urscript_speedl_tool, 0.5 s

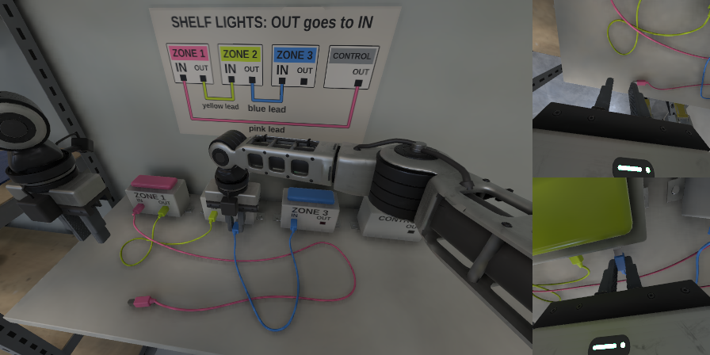R -73 407 359, -2 100 -1, 99 2 -13, 15. L -310 308 253, 0 100 0, 99 0 -14, 28. Base. Head -3 36. Camera 452, 0 59 81, 100 0 0

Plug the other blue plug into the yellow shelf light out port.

speedl(in_tool([0.037, 0.005, -0.001, -0.01, 0.02, 0.02]), a=5) # right
rq_move(255) # right
speedl(in_tool([0.000, 0.000, 0.000, 0.00, 0.00, 0.00]), a=5) # left
rq_move(190) # left
set_base([0.000, 0.000, 0.000])
set_head([0.00, 0.00])
